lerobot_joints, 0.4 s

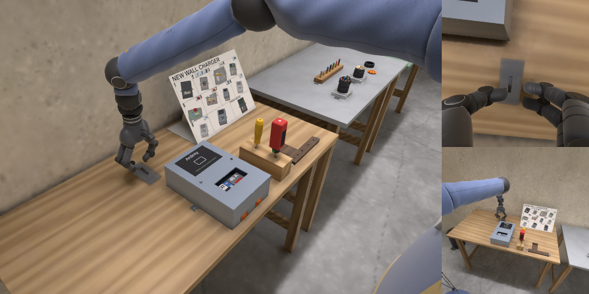R joints 86 22 -124 56 -58 15 39, 959 -283 63, 0 0 -100, -3 100 0, 25, tips 0 -25 159, 15 23 161, -15 23 160. Torso joints 924. Base. Camera 202 212 790, 50 -63 -60, -77 -63 2
{"j1.pos": 86.3, "j2.pos": 21.8, "j3.pos": -124.5, "j4.pos": 56.4, "j5.pos": -57.5, "j6.pos": 15.5, "j7.pos": 38.5, "grip.pos": 17, "thumb_x.pos": 0.0, "thumb_y.pos": -24.6, "thumb_z.pos": 158.6, "index_x.pos": 15.2, "index_y.pos": 23.3, "index_z.pos": 160.6, "middle_x.pos": -15.2, "middle_y.pos": 23.2, "middle_z.pos": 160.4, "t1.pos": 923.6, "forward.pos": 0.0, "left.pos": 0.0, "turn_left.pos": 0.0}

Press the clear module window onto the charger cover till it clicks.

{"j1.pos": 86.0, "j2.pos": 21.8, "j3.pos": -124.4, "j4.pos": 55.6, "j5.pos": -57.4, "j6.pos": 15.6, "j7.pos": 38.8, "grip.pos": 17, "thumb_x.pos": 0.0, "thumb_y.pos": -24.9, "thumb_z.pos": 158.1, "index_x.pos": 15.2, "index_y.pos": 23.2, "index_z.pos": 160.6, "middle_x.pos": -15.2, "middle_y.pos": 23.1, "middle_z.pos": 160.5, "t1.pos": 923.5, "forward.pos": -0.1, "left.pos": 0.0, "turn_left.pos": 0.0}
